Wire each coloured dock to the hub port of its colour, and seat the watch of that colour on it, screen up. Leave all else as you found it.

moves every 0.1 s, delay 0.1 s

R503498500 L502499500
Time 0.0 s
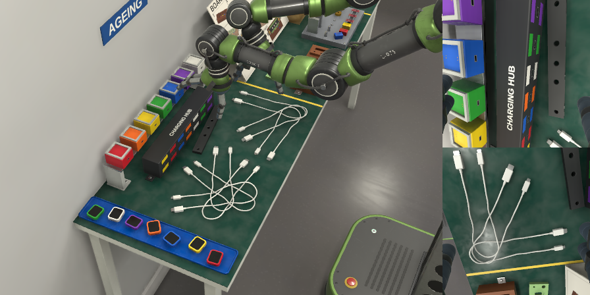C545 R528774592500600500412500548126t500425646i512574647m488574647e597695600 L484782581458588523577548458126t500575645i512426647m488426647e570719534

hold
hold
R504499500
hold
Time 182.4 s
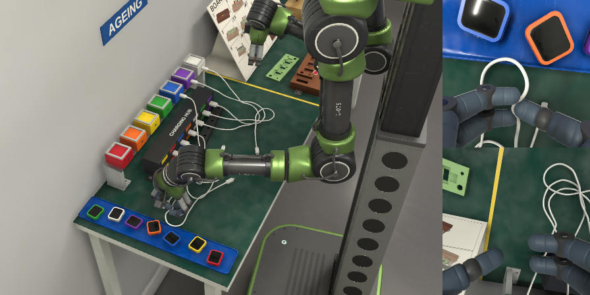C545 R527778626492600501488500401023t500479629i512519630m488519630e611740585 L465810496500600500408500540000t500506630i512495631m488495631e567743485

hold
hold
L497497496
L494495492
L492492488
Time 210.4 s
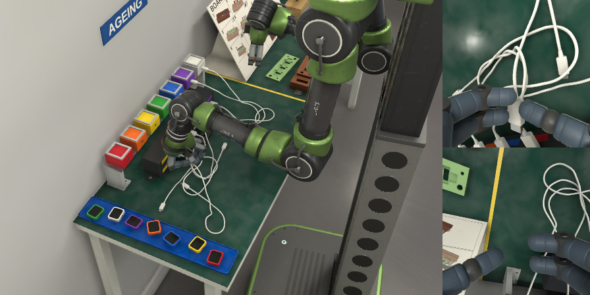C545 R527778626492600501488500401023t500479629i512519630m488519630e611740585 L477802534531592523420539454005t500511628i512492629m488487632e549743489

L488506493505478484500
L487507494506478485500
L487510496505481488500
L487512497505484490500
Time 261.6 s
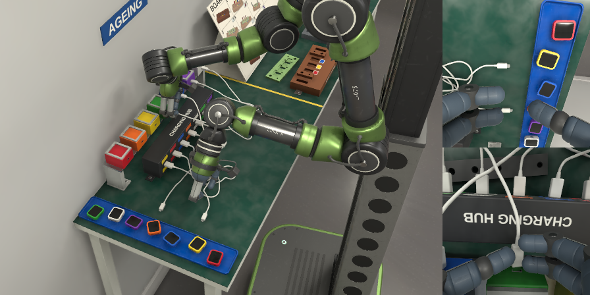C545 R463792578504600495472497404003t500491628i512511631m488512631e539719582 L488777486493600503459500409022t500520629i512481630m488481630e582727478

R490496507496495502500
R487495508496495503500
R485495509496495503500t500505497
hold
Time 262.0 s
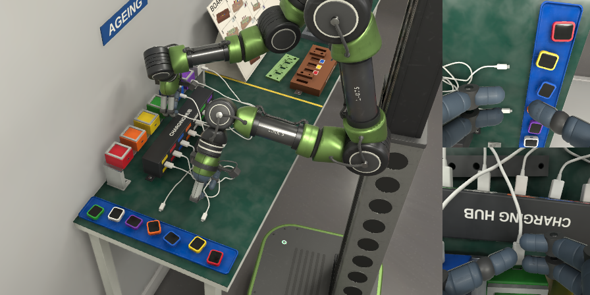C545 R463791579503600491478492403003t500493627i512513633m488513631e540719583 L489777486493600503459500409022t500520629i512481630m488481630e582727478

Rt500504498
hold
hold
R492495504
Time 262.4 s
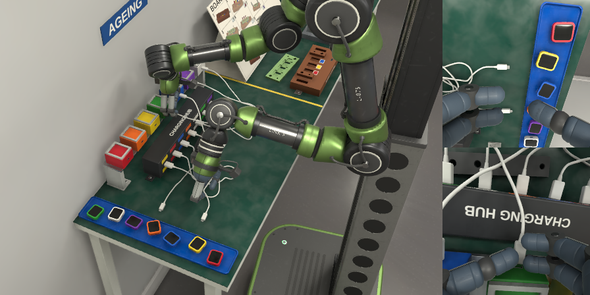C545 R463791579503599490480491403003t500494627i512513633m488513632e540719583 L489777486493600503459500409022t500520629i512481630m488481630e582727478

R496494502
R497494502
Rm500492496
R496496503t500505497i500494497
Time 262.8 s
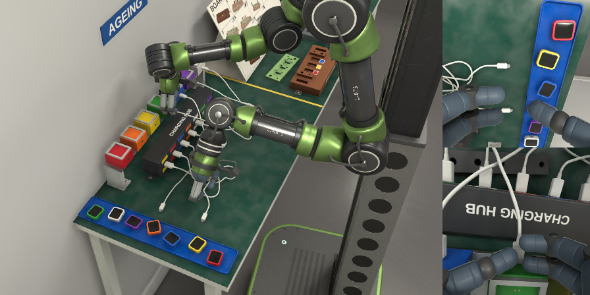C545 R462790579502600491479491403002t500493627i512511631m488513632e541720584 L488777487493600503459500409022t500520629i512481630m488481630e582727478

R493496504
R490495505
R487495507
Ri500492496
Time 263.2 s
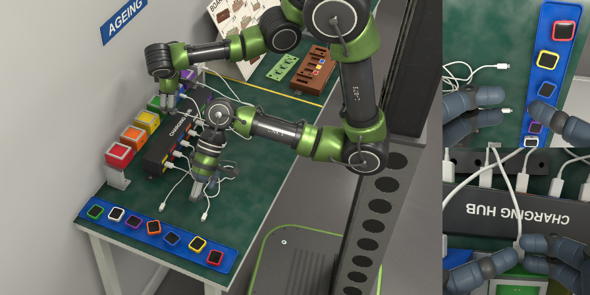C545 R462790579503600491479491403002t500494627i512512632m488513632e540719584 L489777486493600503459500409022t500520629i512481630m488481630e582727478

hold
R488496506
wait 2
R488497505
R487499505
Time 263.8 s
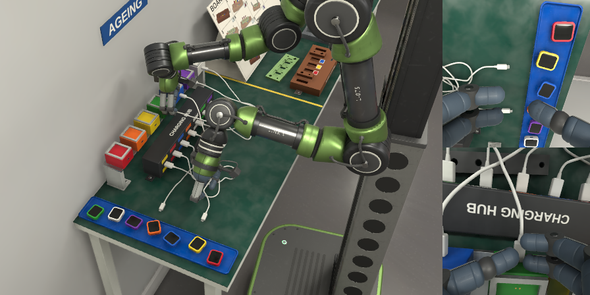C545 R462790579503600491479491403002t500494627i512512633m488513633e540719584 L489777486493600503459500409022t500520629i512481630m488481630e582727478

hold
R488499504
R494499501
R500499499t500503498i500493496m500493496
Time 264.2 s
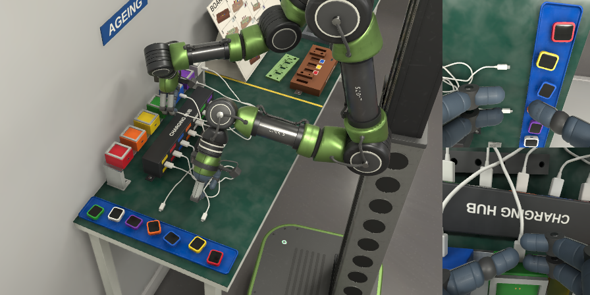C545 R462790579502600491479492403002t500494627i512512632m488513633e540719583 L489777486493600503459500409022t500520629i512481630m488481630e582727478

R502499498t500501500i500498499m500498499
Rt500499500i500501500m500501500
Rt500498500i500504501m500503500
Rt500497500i500505501m500505500
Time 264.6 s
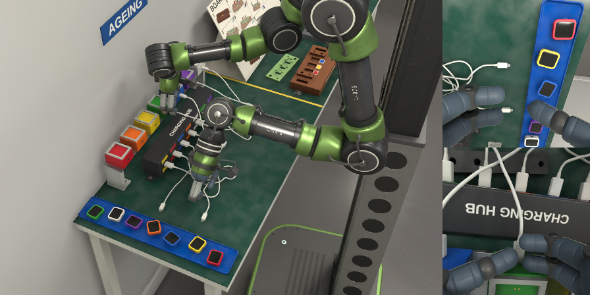C545 R462790579502600491478491403003t500493627i512512632m488513632e542720584 L488777487493600503459500409022t500520629i512481630m488481630e582727478

Rt500495500i500506500m500506500
Rt500489501i500507499m500509499
Rt500490502i500504499
Ri500502499m500502499
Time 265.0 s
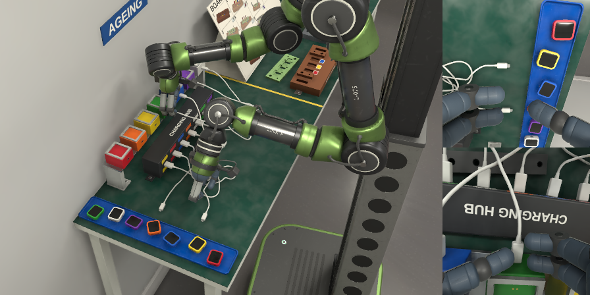C545 R462790579501600491479491403016t500486628i512518632m488520632e542720583 L488777487493600503459500409022t500520629i512481630m488481630e582727478

Ri500500499m500498499
Rt500498501
hold
hold
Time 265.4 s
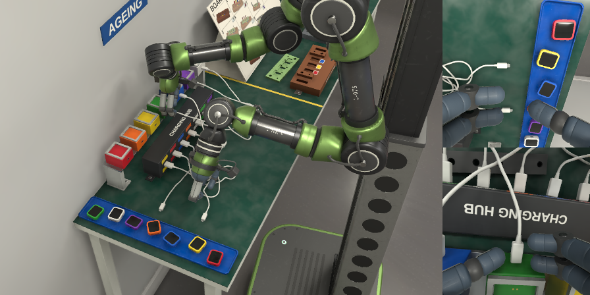C545 R462790579501600491478491403022t500480629i512519631m488519631e542720583 L488777487493600503459500409022t500520629i512481630m488481630e582727478

hold
R506487498 L486504510499488500500
R514476496 L471508519499475500500t500498499i500501499m500502499
R530472495 L460511527498463499500t500498500i500502500m500502500
R545477500501499501500 L457511529499457499500t500498499i500501500m500501500
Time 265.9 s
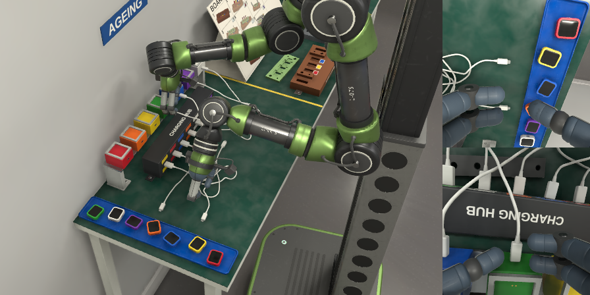C545 R465785578501600491478491403022t500480630i512519631m488519631e546722584 L483779490493600502474500403021t500519629i512481630m488482630e570730481

R556485515 L457511530502456504500t500497498i500503499m500502499
R561490532502498502500 L458511529505456510500t500500501i500501501m500500501
R561494546503498502500 L462515527509457513500
R560495551503497503500 L466519523512457513500m500500501
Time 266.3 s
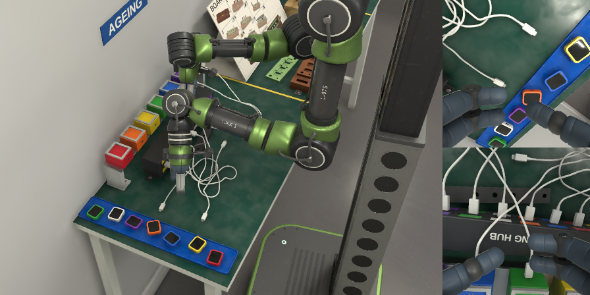C545 R482780583499600492480492402022t500480630i512519631m488519631e566729588 L468784500487599500524503403017t500517628i512483630m488483630e550731487

R559496553504497503500 L474526517514456510500
R558497553504497503500 L481533511514455505500
R557497552504497503500 L489539506512455499500
R557497552504498503500 L494542503510456493500
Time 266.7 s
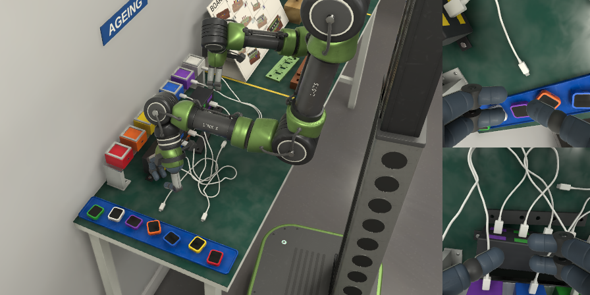C545 R501779601496600496484495401022t500480630i512519631m488519631e589731592 L459793506476597505567520428019t500518630i512483631m488483631e541730490

R556496550504498502500 L498543501505462488500
R553496548504498502500 L499540500502470484500
R548497543503498502500 L500528500500482487500
R541498537
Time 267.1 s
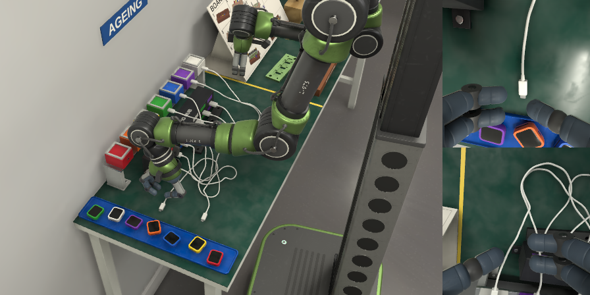C545 R519778618493600499486498401022t500480630i512519631m488519631e607728588 L458807506488599502592512464019t500518630i512483631m488483631e528727492

R528498525502499501500
L501500499
R506499504
hold
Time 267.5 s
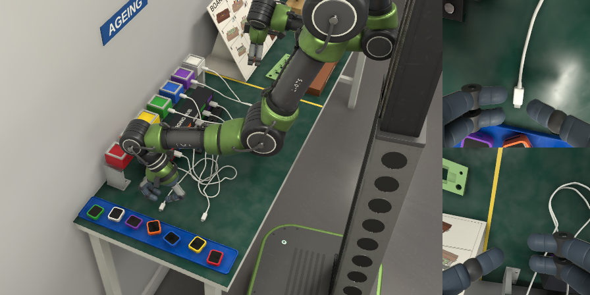C545 R527777626492600500488499401022t500480630i512519631m488519631e613727584 L458809506492600502594508468019t500518630i512483631m488483631e526726492

hold
hold
L501504499499499496500
L501508499498499492500
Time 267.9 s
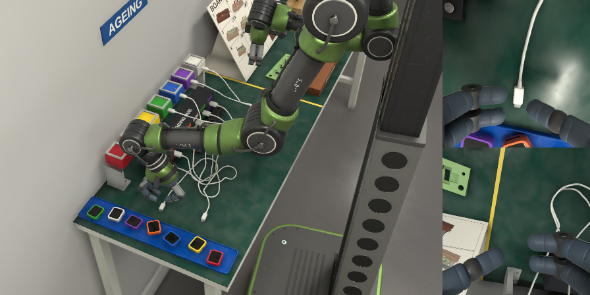C545 R527778626492600501488500401022t500480630i512519631m488519631e613727584 L458810506492600502594508467019t500518630i512483631m488483631e525726493

L500511498497499489500
L500511498497499488500
L500512498
L501512499499500495500
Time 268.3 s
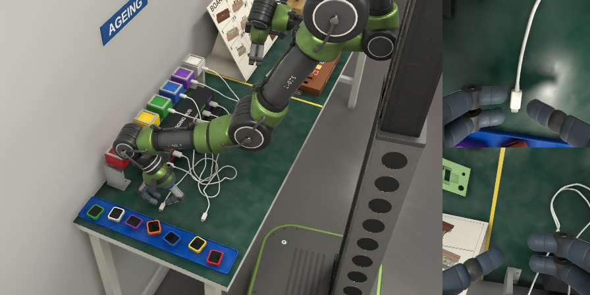C545 R528778626492600501488500401022t500480630i512519631m488519631e613727584 L458813506504600499595496469019t500518630i512483631m488483631e514722495

L502511499
L501507500
L502504500
L501502500
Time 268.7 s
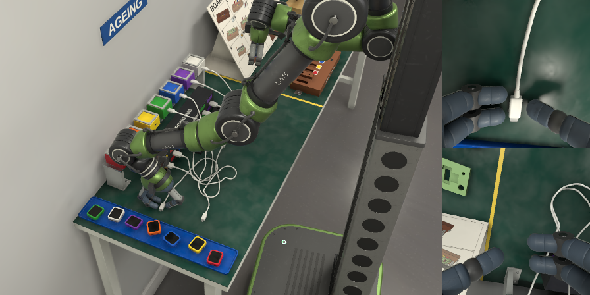C545 R528778626492600501488500401022t500480630i512519631m488519631e613726584 L458817506507600498595493469018t500518630i512484631m488483630e511720496

Li500499500
Lt500495499i500504500m500504500
Li500505500m500505500
Lt500495500
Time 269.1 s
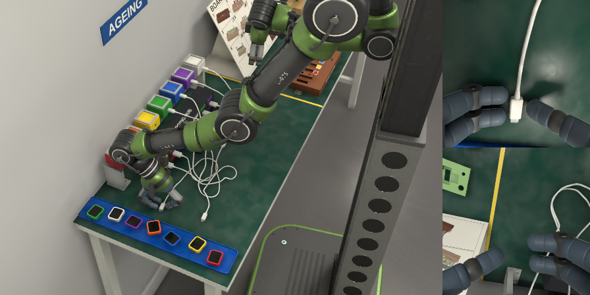C545 R528778626492600501488500401022t500480630i512519631m488519631e613727584 L458817506507600498595493469013t500516629i512486630m488485630e510720496

Lt500495500i500505500m500504500
Li500504500m500504500
Lt500501500i500502500m500500501
Lt500499499m500501500
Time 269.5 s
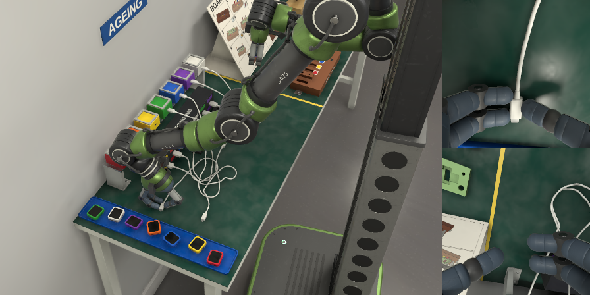C545 R528778626492600501488500401022t500480630i512519631m488519631e613727584 L458817506507600498595493468008t500513629i512489631m488488630e511720496

Lt500497498i500502499m500502499
Lm500501499
hold
hold
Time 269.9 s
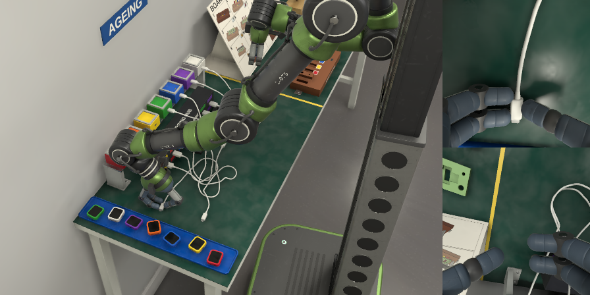C545 R528778626492600501488500401022t500480630i512519631m488519631e613727584 L458817506507600498595493469008t500513629i512489630m488488630e511720496

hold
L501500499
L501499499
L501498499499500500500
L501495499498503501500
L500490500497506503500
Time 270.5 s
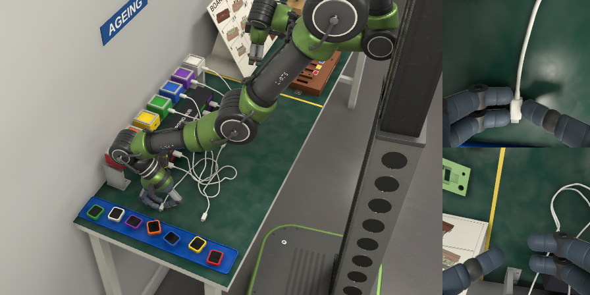C545 R528778626492600501488500401022t500480630i512519631m488519631e613727584 L458817505507600498595493468008t500513629i512488630m488488630e511720496

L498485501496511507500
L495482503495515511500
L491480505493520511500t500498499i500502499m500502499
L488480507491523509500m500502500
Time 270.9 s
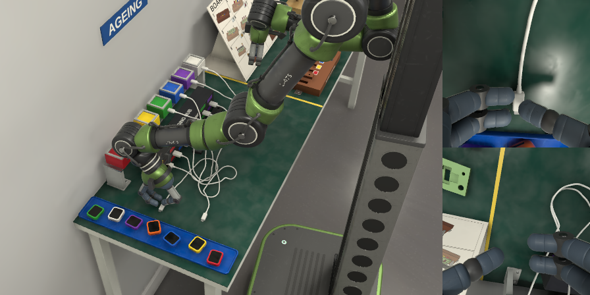C545 R528778626492600501488500401022t500480630i512519631m488519631e613726584 L456812506498600493590499457004t500510628i512490630m488489629e519724496

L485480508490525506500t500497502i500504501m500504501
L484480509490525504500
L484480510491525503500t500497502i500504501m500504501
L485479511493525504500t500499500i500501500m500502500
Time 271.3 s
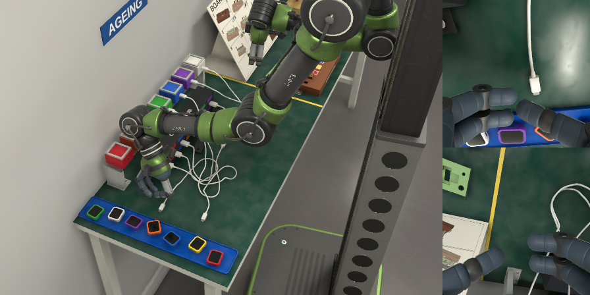C545 R528778626492600501488500401022t500480630i512519631m488519631e613727584 L451806508488598484574499433000t500508629i512493631m488492630e521724499

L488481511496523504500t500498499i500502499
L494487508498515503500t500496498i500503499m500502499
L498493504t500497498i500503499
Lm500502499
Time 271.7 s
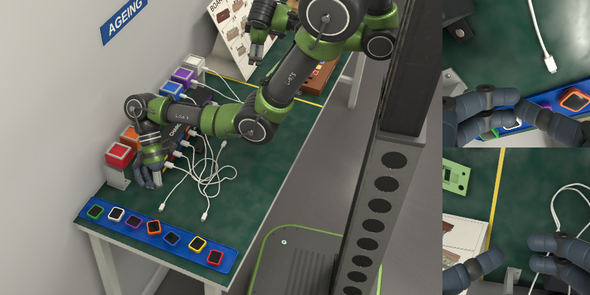C545 R528778626492600501488500401022t500480630i512519631m488519631e613726584 L447800512480597483557497418000t500505629i512495630m488494630e524725500

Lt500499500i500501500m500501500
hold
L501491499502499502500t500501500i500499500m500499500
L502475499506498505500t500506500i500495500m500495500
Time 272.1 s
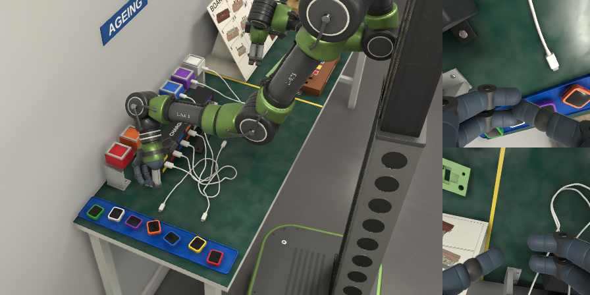C545 R527778626492600501488500401022t500480630i512519631m488519631e613727584 L447800512480596483556497418000t500505629i512496630m488495630e524725500

L509462494511495510500t500511500i500489500m500490500
L521458486516491514500t500512501i500488500m500489500
L530475480518483512500
L532505478519474504500
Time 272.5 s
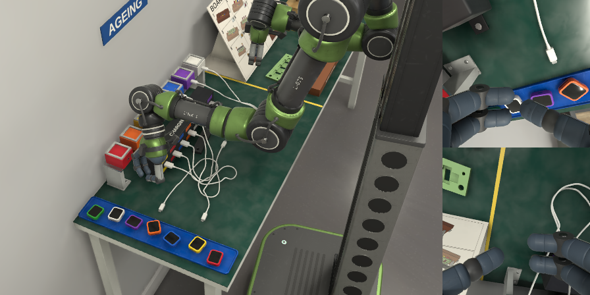C545 R528778626492600501488500401022t500480630i512519631m488519631e613726584 L451788509468595496563518424015t500517629i512485630m488484630e538729492

L525533483517469495500
L513549490513469487500
L504551496508473482500
L499546499504480480500
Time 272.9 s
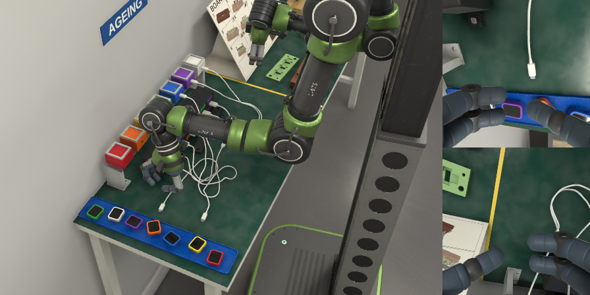C545 R528777626492600501488500401022t500480630i512519631m488519631e612727584 L457801505478598502586520454019t500518630i512483630m488483630e537729490

L500534500501487483500
hold
L502506499
hold
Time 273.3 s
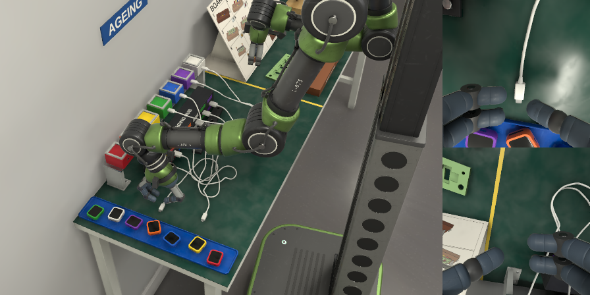C545 R527778626492600501488500401022t500480630i512519631m488519631e613726584 L457810505492600501593507464019t500518630i512483630m488483630e526726492

hold
L501500500
L501501500500500499500
L501504500499500496500
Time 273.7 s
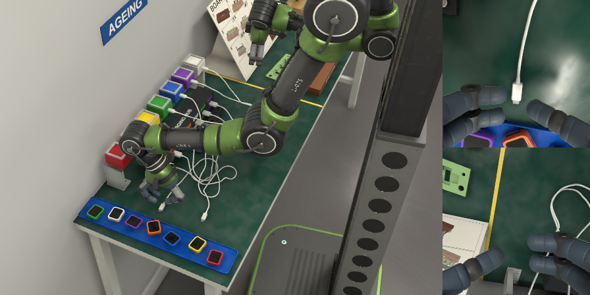C545 R528777626492600501488500401022t500480630i512519631m488519631e613727584 L458810504493600501593507464019t500518630i512483630m488483630e525726492

L501507500498500492500
L500510500497499490500
L500511501497499489500
L501512501498499492500
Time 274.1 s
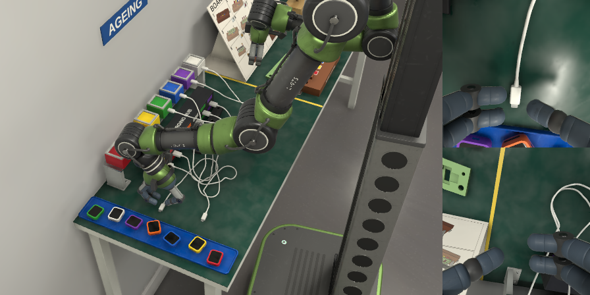C545 R528778626492600501488500401022t500480630i512519631m488519631e613727584 L458812505501600499594498465019t500518630i512483630m488483630e517723494

L501512500
L501511500
L501507499
L501504499
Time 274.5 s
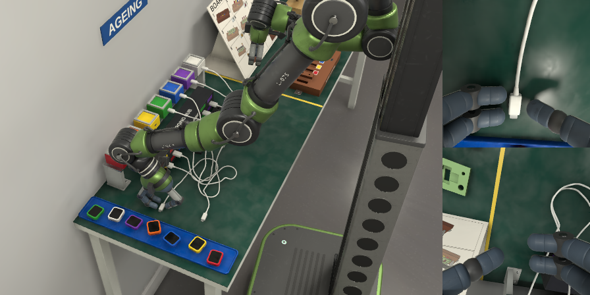C545 R528778626492600501488500401022t500480630i512519631m488519631e613726584 L458817505507600497593493465019t500518630i512483630m488483630e511720496

hold
Lm500500501
L501501500t500496500i500503501m500503501
Lt500495500i500504501m500504501
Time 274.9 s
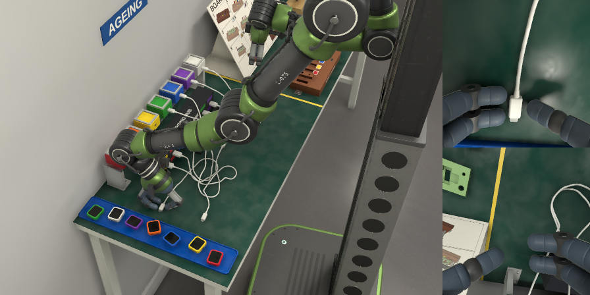C545 R528778626492600501488500401022t500480630i512519631m488519631e613726584 L458817505507600497593493465018t500518630i512483630m488483630e511720496

Lm500504501
Lt500495500i500505500m500505500
Lt500495500i500505500m500505500
Lt500495500i500505500m500505500
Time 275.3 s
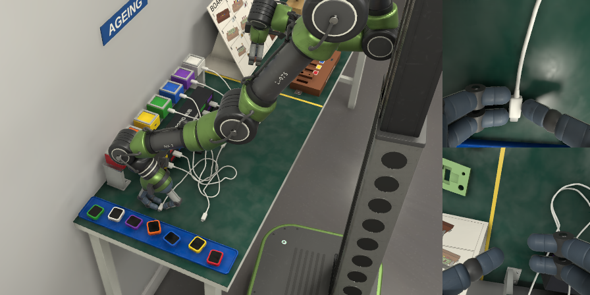C545 R528778626492600501488500401022t500480630i512519631m488519631e613726584 L458817505507600497593493465008t500512630i512488631m488488631e511720496

Lt500499499i500500499m500500499
Lt500497497i500502498m500502498
L502502499
Lt500497498i500503499m500503499
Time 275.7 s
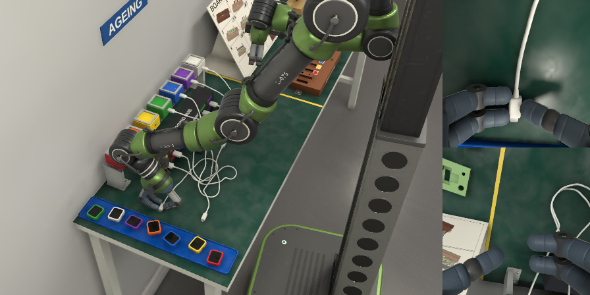C545 R528778626492600501488500401022t500480630i512519631m488519631e613727584 L458817505507600497593493465008t500512629i512487630m488487630e511720496

Lt500497499
hold
hold
L501496499499503501500
L500490499497506502500t500496498m500503499
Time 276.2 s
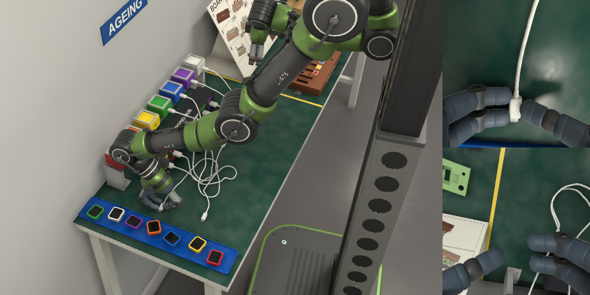C545 R528778626492600501488500401022t500480630i512519631m488519631e613727584 L458817505506600497593493465008t500512629i512487630m488488630e511720496

L498484501496510506500i500504499
L495481504495515510500
L491479507493519511500
L488480508491522509500
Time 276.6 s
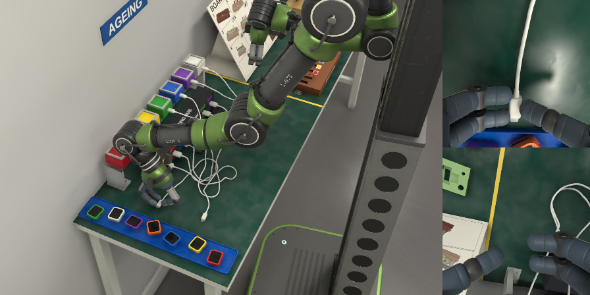C545 R528777626492600501488500401022t500480630i512519631m488519631e613727584 L455811506495599490586499448007t500512629i512488631m488488630e519724496

L490485507493516506500
L494492504496509503500
hold
hold
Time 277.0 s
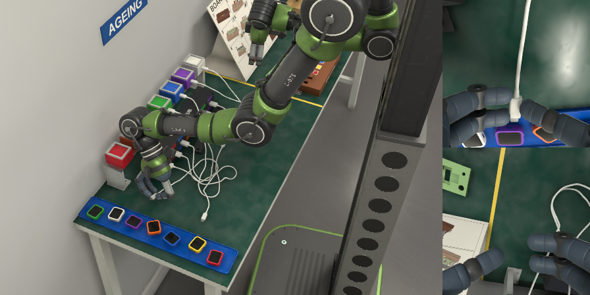C545 R528778626492600501488500401022t500480630i512519631m488519631e613727584 L453808507490599486579500439007t500512629i512488631m488488630e521724498

hold
hold
hold
hold
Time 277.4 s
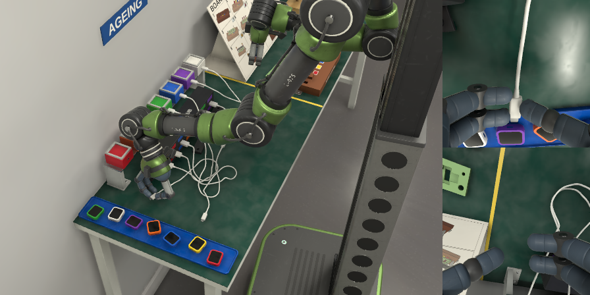C545 R528777626492600501488500401022t500480630i512519631m488519631e613727584 L453808507490599486579500439007t500512629i512488631m488488630e521724498

hold
L501500499
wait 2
L496492503497508501500
L491486507494516501500
L487480512493522503500
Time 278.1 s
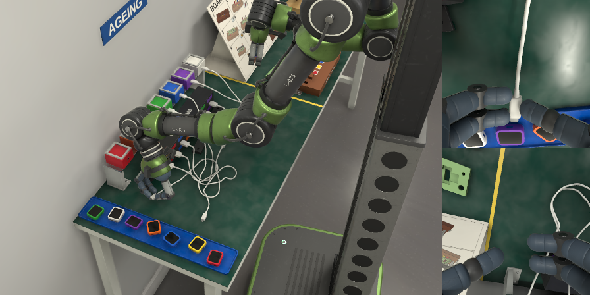C545 R528778626492600501488500401022t500480630i512519631m488519631e613727584 L452807507489598485577499436007t500512629i512488631m488488630e521724499

L486479514494524504500
L487479514496525505500
L488480514497525505500
L489481513499525504500
